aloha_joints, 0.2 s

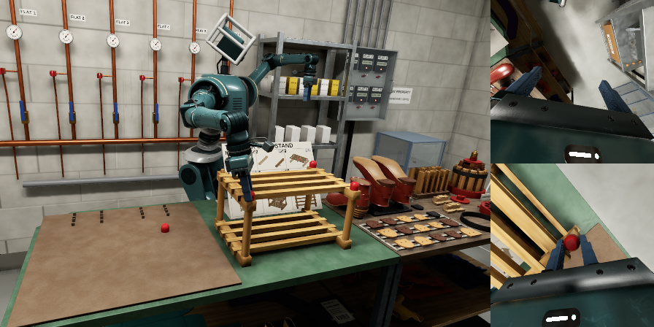R joints 70 75 -54 39 -94 86 -49, 420 -713 225, 26 5 -97, 20 -98 0, 29. L joints -18 126 35 103 126 -93 31, 390 335 417, 0 0 -100, 0 100 0, 110. Torso joints 446. Base. Camera 680 -1562 578, -30 91 -28, 94 33 7
[-0.312, 2.198, 0.603, 1.803, 2.197, -1.621, 0.538, 1.00, 1.215, 1.311, -0.946, 0.688, -1.643, 1.504, -0.859, 0.26, 0.446, 0.000, 0.000, 0.000]

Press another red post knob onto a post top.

[-0.310, 2.197, 0.603, 1.803, 2.197, -1.622, 0.537, 1.00, 1.223, 1.309, -0.949, 0.693, -1.654, 1.516, -0.855, 0.36, 0.446, 0.000, 0.000, 0.000]
